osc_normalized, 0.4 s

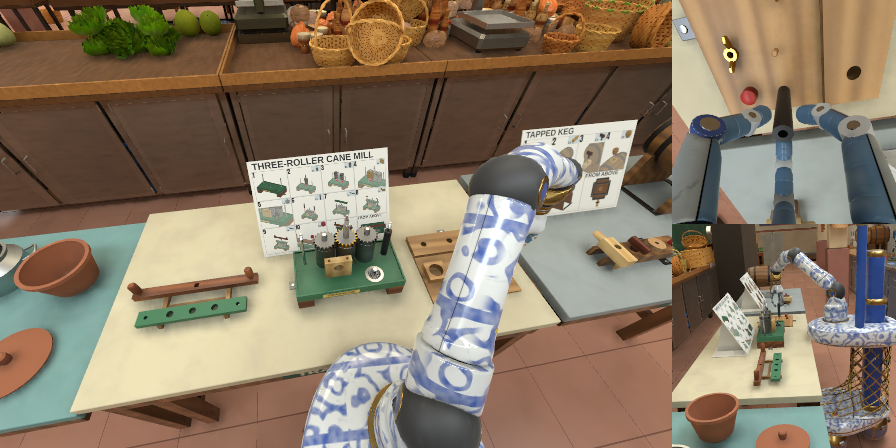R 451 -391 102, -1 -1 -100, 81 -58 0, 30, tips 0 -23 146, 20 11 147, -21 12 146. Base. Head -5 48. Camera 19 144 722, 67 -6 -74, -9 -100 0

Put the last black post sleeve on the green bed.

[0.004, -0.003, -0.121, 0.000, 0.000, 0.000, 0.79, 0.000, 0.038, 0.000, -0.035, -0.020, 0.001, 0.028, -0.014, 0.000, 0.000, 0.000, 0.000, 0.000, 0.000]
